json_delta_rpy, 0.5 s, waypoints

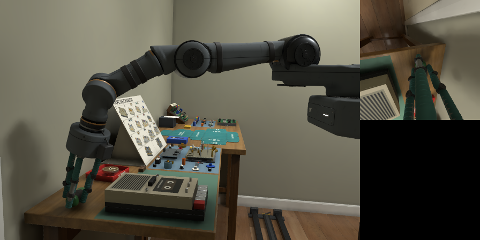R 782 137 33, 29 -4 -96, 74 64 20, 40. Base. Camera 399 845 350, 14 -98 -13, -99 -15 3

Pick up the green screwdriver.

{"arm": {"position": {"x": -44.5, "y": -39.4, "z": 80.4}, "rotation": {"roll": -4.5, "pitch": -4.7, "yaw": -36.2}, "grip": 0.11}, "base": {"forward": 0.0, "left": 0.1, "turn_left": 0.0}}
